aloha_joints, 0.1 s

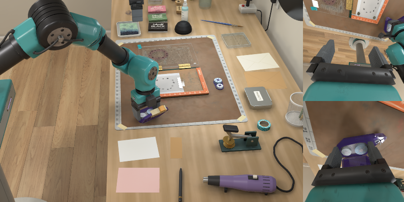R joints -22 63 89 -30 39 111, 674 11 24, 1 1 -100, 90 44 1, 71. L joints -8 33 86 -22 65 18, 668 271 301, 0 0 -100, 0 -100 0, 94. Camera 606 -1109 972, 6 78 -62, 99 -10 -2
[-0.138, 0.577, 1.506, -0.383, 1.138, 0.314, 1.00, -0.379, 1.092, 1.551, -0.521, 0.689, 1.929, 0.75]

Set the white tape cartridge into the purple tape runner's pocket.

[-0.138, 0.578, 1.506, -0.383, 1.138, 0.314, 1.00, -0.385, 1.075, 1.556, -0.512, 0.699, 1.924, 0.75]
